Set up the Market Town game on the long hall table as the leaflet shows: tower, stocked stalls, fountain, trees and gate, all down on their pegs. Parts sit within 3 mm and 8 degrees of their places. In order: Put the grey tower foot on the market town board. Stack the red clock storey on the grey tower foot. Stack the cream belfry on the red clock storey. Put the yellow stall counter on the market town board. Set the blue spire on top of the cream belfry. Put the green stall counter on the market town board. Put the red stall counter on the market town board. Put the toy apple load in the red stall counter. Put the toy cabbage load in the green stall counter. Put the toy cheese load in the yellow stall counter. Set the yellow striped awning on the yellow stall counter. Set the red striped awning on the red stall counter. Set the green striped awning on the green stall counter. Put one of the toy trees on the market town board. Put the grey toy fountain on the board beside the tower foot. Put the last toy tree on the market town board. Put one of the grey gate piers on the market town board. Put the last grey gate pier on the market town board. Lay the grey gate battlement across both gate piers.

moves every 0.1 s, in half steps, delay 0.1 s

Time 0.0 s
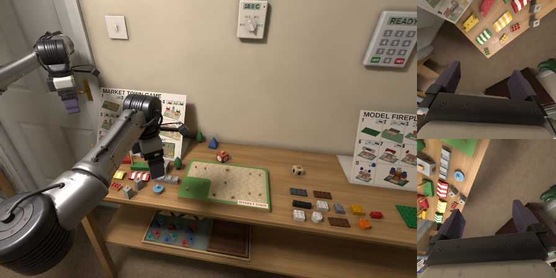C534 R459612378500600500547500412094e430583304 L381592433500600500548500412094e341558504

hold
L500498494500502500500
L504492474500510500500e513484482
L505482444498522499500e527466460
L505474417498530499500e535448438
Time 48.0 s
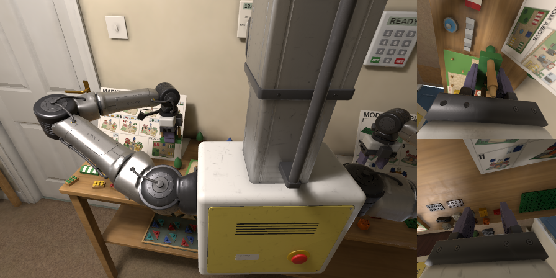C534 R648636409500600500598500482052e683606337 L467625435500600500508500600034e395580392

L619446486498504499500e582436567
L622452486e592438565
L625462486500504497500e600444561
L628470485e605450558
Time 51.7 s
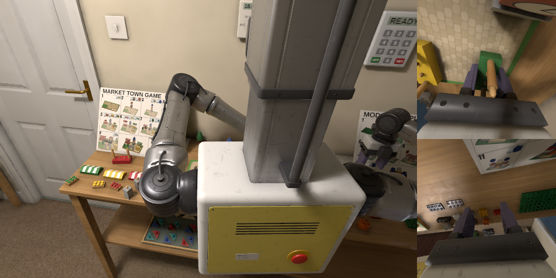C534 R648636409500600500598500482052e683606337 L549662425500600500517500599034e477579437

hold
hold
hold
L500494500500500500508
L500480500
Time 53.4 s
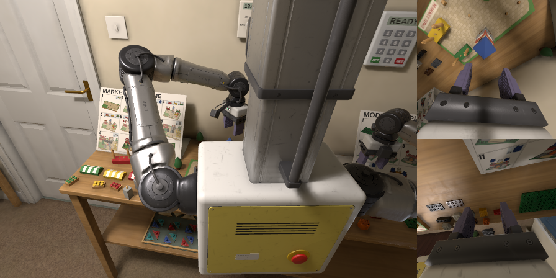C534 R648636409500600500598500482052e683606337 L522617438500600500444500583054e444553420

L403484533499428502500e430494456
L402492532500428503500e434498457
L399496529502426501500e435502456
L399500527500428500500e438506455
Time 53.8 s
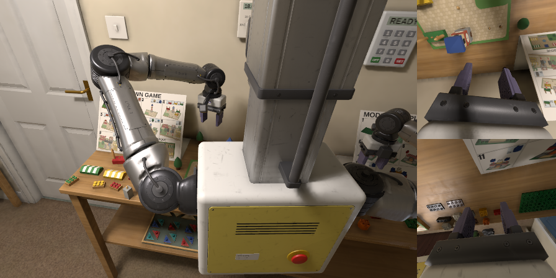C534 R648636409500600500598500482052e683606337 L501613445500600500409500541054e428552410

L398506524500428500500e443510456
L398512521500428503500e440522462
L398514518500428503500e436540467
L399518517500428500500e432556469
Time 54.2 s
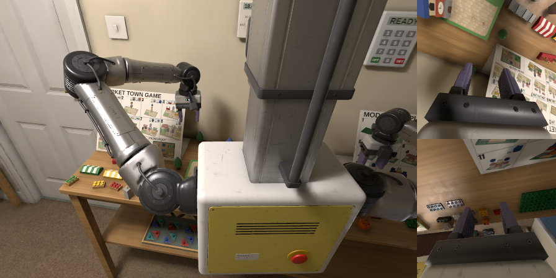C534 R648636409500600500598500482052e683606337 L479614450500600500401500487054e415555401

L399522514500426500500e438554465
L400524510500426500500e442556464
L400528507499428502500e447554463
L398532505499428502500e450560463
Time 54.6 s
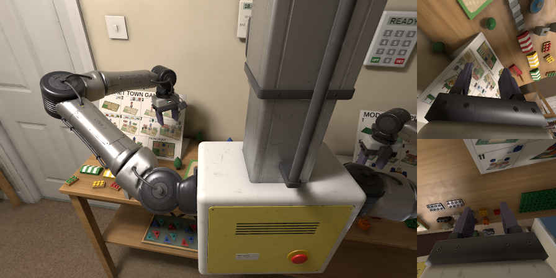C534 R648636409500600500598500482052e683606337 L457618453501600500423501437054e401566393

L397536504500428503500e456556460
L393540499502428501500e458556454
L390546496500434500500e461560454
L389554495500444500500
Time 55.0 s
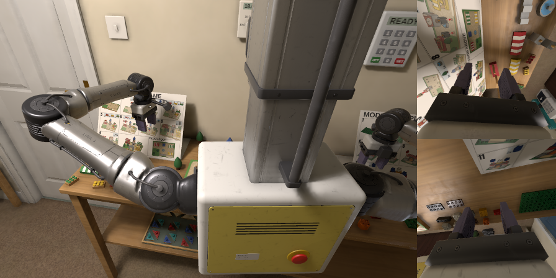C534 R648636409500600500598500482052e683606337 L434626454500600500467500406054e391579384

L393560493499454502500
L401568490502468501500
L421568491502480501500
L450558494500490500500
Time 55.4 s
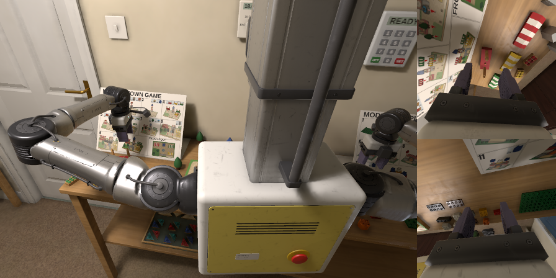C534 R648636409500600500598500482052e683606337 L414637452500600500499500400054e384590375

L476540498
L492520501
hold
hold
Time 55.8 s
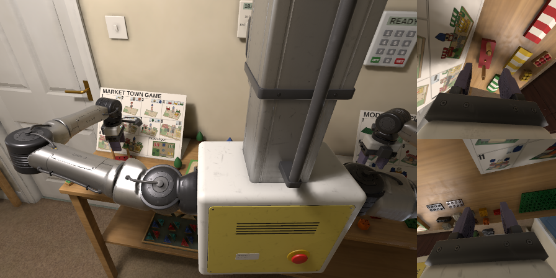C534 R648636409500600500598500482052e683606337 L404648451501600500506500400054e383594372

hold
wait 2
L503498500
hold
hold
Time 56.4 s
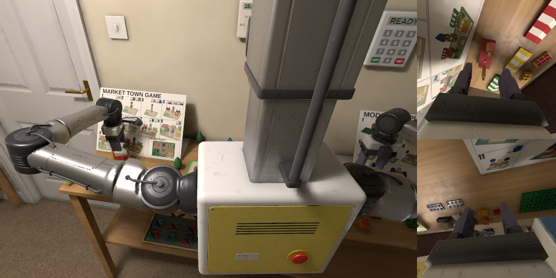C534 R648636409500600500598500482052e683606337 L404648451500600500506500400054e383594372

hold
L499512502
L499528502
L500546500
L501556498
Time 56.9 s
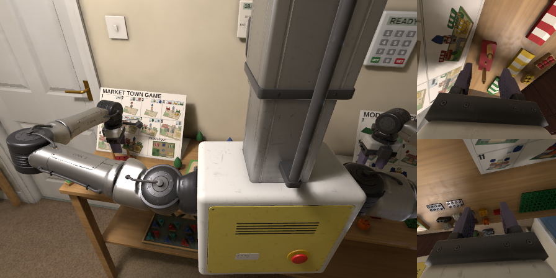C534 R648636409500600500598500482052e683606337 L404652451500600500506500400054e383594373

L500560500e501520508
L500556500500500500491e499526504
L500544500
L500530500502500501472
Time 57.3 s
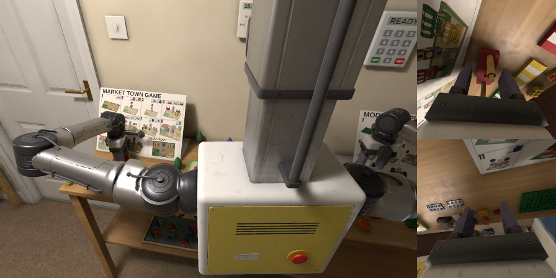C534 R648636409500600500598500482052e683606337 L404664451500600499506499400054e383599374

L500516500
L500506500
L500502500
hold
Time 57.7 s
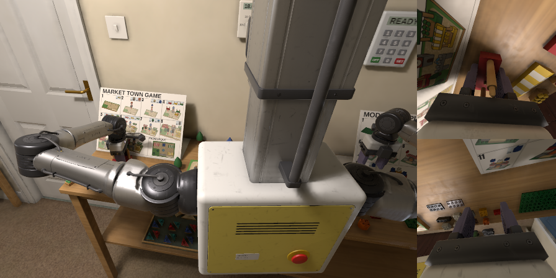C534 R648636409500600500598500482052e683606337 L404667451500600500506500400034e383600375

hold
L500486500
L507470498
L532458493
L562452489
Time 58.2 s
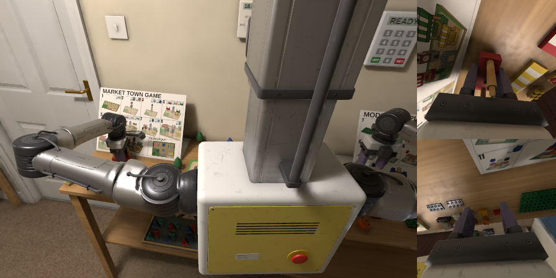C534 R648636408500600500598500482052e683606337 L406663451500600500506500400034e383599374

L592452484498504499500
L613456481498508499500e512474529
L622462477500510500500
L624466477500512500500
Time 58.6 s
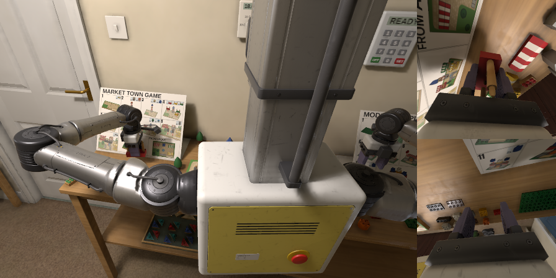C534 R648636408500600500598500482052e683606337 L426653447500600500502500400034e384596377

L626472476498512499500
L627476477498512499500
L627480477498512499500e544464574
L630486477498512499500e556460582
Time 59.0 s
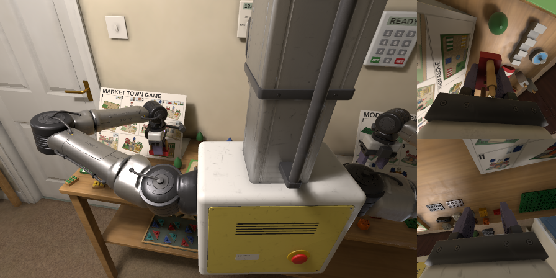C534 R648636409500600500598500482052e683606337 L453647442499600500493500400034e390590388

L630494477498512499500e570462588
L630504477501510498500
L622522477501508498500
L606540480498506499500
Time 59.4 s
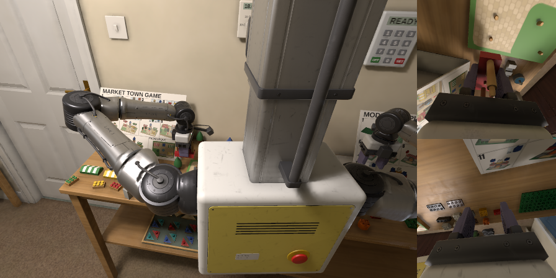C534 R648636409500600500598500482052e683606337 L480647437499600501485501401034e404583407

L570548489498504499500
R500500500 L536546494
L510530498
hold
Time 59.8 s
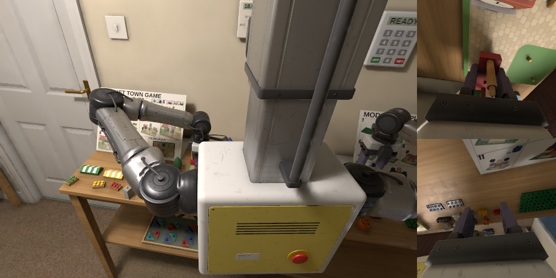C534 R648636409500600500598500482052e683606337 L493656435499600500483500401034e416585420

L500500500
hold
L502500501
L502506501
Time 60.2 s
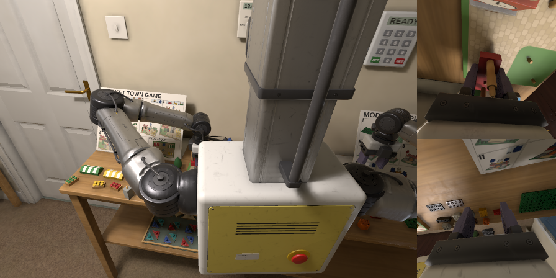C534 R648636409500600500598500482052e683606337 L493656435500600500483500401034e417586420

L502514501
L500518500e505504504
L500520500
L500516500
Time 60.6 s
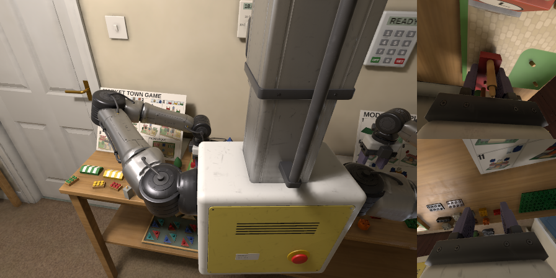C534 R648636409500600500598500482052e683606337 L493660435500600500483500401034e417587421

L500512500
L500508500
L500506500
hold
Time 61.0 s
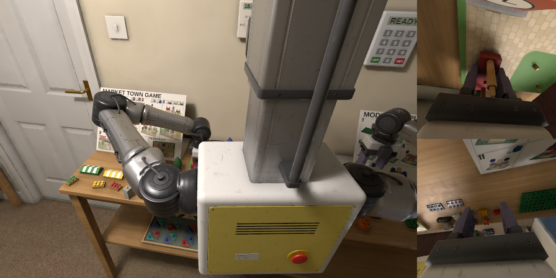C534 R648636409500600500598500482052e683606337 L493662435500600500483500401034e418589421

hold
L500500500
hold
hold
hold
L500500500500500500512
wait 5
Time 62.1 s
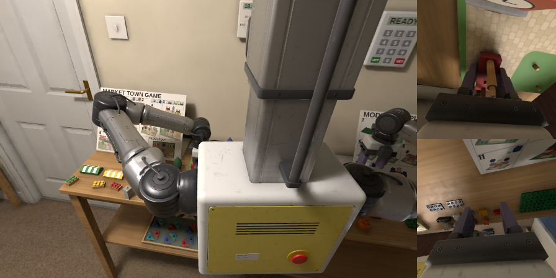C534 R648636409500600500598500482052e683606337 L493662435500600500483500401042e417589421

L500494500
L500480500
L493466502
L474454506
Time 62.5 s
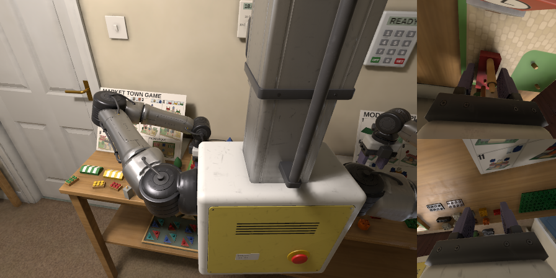C534 R648636409500600500598500482052e683606337 L493660435500600500483500401046e417588421

L446454511500502500500
L410464513500504500500
L385478512500508500500e413506411
L373490505500510500500e415512399
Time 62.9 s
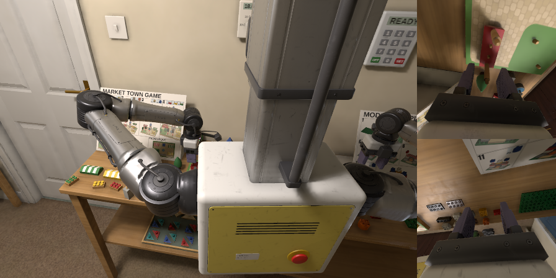C534 R648636409500600500598500482052e683606337 L485652437500600500482500402046e407585411

L372498493500512500500
L372504483499514502500
L376508473499514502500
L378512462502512501500
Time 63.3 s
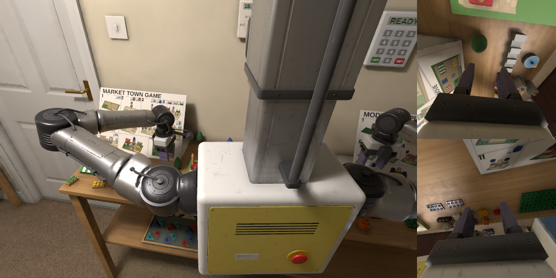C534 R648636409500600500598500482052e683606337 L455650436501600500473500404046e390590388

L380516450502512501500
L386520440499514502500
L394522433499512502500
L403524428500508503500
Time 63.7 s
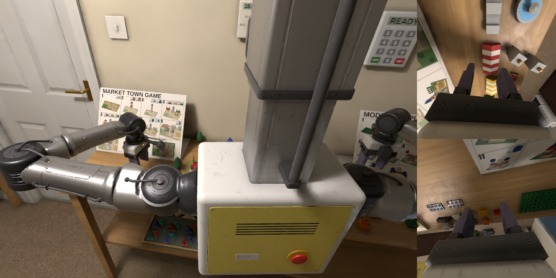C534 R648636408500600500598500482052e683606337 L429653426501600500464500407046e380602360

L419526431500506503500
L443526449e508542420
L468520470e506528450
L486510488500500500500
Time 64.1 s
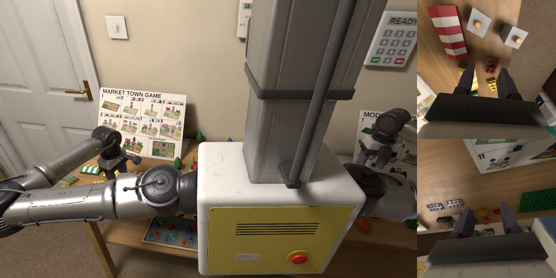C534 R648636408500600500598500482052e683606337 L412658412500600500459500409046e380613337

hold
hold
hold
L500510500
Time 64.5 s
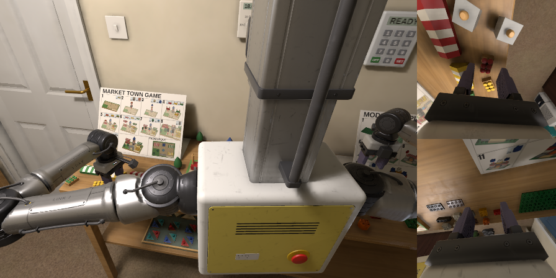C534 R648636409500600500598500482052e683606337 L410660410500600500459500409046e381614334

L499522502
L499532502
L500534500500500500491
L500530500
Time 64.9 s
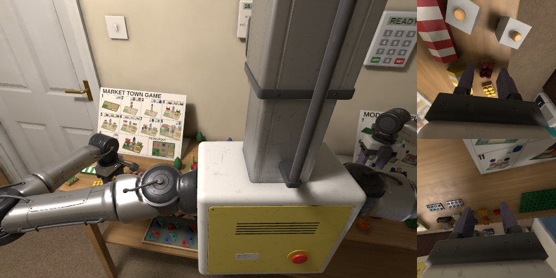C534 R648636409500600500598500482052e683606337 L410665411500600500459500409046e381614335

L500522500500500500472
L500512500
L500506500
hold
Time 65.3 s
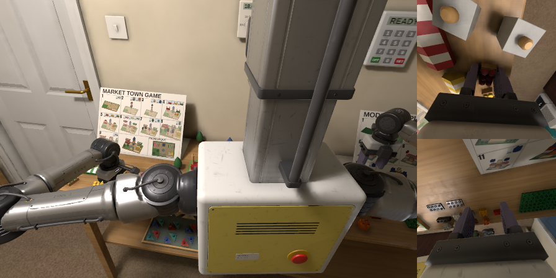C534 R648636409500600500598500482052e683606337 L410669411500600500459500409029e380613335

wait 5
L498502499
hold
hold
L501488498
L504470501
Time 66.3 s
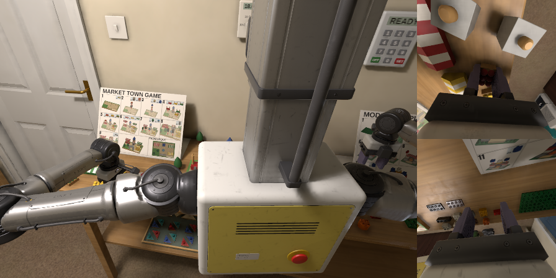C534 R648636409500600500598500482052e683606337 L410669410500600500459500409026e380613335

L523450507500498500500
L548438515500496500500
L577438524500494500500
L598446530500492500500
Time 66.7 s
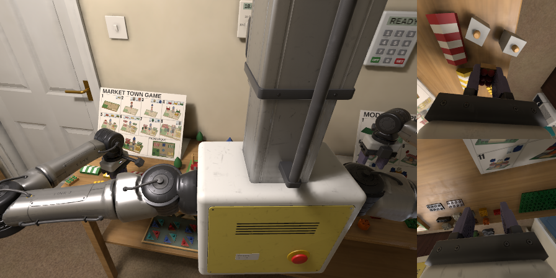C534 R648636409500600500598500482052e683606337 L417658412500600500461500408026e380612338

L609456532500490500500
L613464533500490500500
L616470533500488497500e524432626
L616474533500488497500
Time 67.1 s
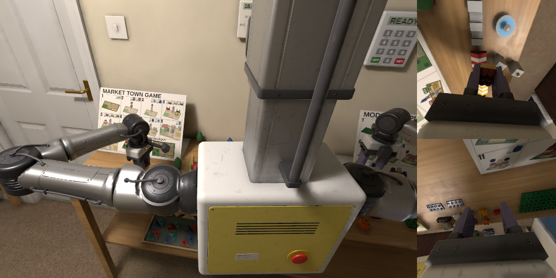C534 R648636409500600500598500482052e683606337 L437649418499600500467500406026e380601360

L615476535500488500500
L618482534498488499500
L619484536500488497500
L618488534501488498500e584452614
